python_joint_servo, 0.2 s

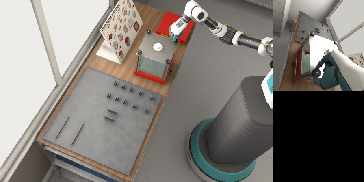R joints 40 47 93 69 -97 -26, 520 -420 235, 0 0 -100, 79 61 0, 10, tips 12 28 125, 18 63 125, 7 44 70, -10 41 62, -21 41 56. Torso joints 342. Base. Camera 940 754 1583, -10 -51 -86, -100 5 8
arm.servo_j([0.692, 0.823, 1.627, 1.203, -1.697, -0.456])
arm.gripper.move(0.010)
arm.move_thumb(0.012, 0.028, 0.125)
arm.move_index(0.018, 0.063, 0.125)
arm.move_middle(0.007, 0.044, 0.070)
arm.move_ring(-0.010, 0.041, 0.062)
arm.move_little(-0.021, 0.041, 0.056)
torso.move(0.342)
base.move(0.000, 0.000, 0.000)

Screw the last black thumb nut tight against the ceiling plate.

arm.servo_j([0.691, 0.824, 1.631, 1.204, -1.698, -0.452])
arm.gripper.move(0.009)
arm.move_thumb(0.015, 0.027, 0.125)
arm.move_index(0.015, 0.066, 0.125)
